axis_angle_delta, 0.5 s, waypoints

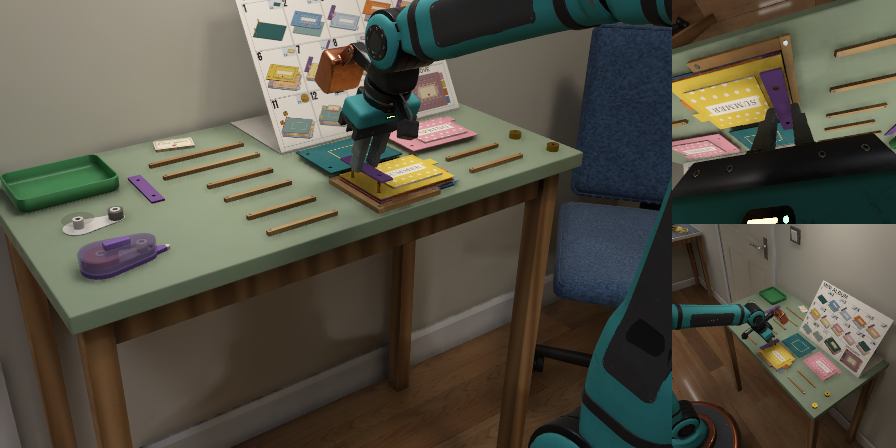R 548 -139 856, 35 -9 -93, 25 97 0, 21. Camera -173 749 1340, 59 -67 -46, -75 -66 0

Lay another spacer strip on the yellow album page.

position: 0.0 0.3 -0.8; gripper: 1.0
